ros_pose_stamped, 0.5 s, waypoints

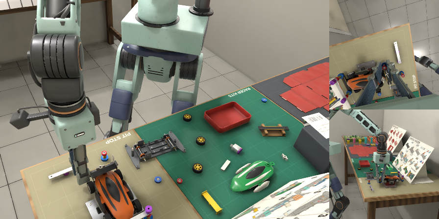R 599 -29 64, 0 0 -100, -71 -71 0, 18. Base. Camera 951 201 576, -76 -12 -64, -21 97 6
pose: {position: {x: 0.5991, y: -0.0287, z: 0.0638}, orientation: {x: -0.923, y: 0.384, z: -0.002, w: 0.000}}
gripper: {position: 0.0177}
base: {forward: 0.0000, left: 0.0000, turn_left: 0.000}

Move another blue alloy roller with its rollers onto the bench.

pose: {position: {x: 0.5991, y: -0.0290, z: 0.0993}, orientation: {x: -0.923, y: 0.384, z: -0.003, w: 0.001}}
gripper: {position: 0.0000}
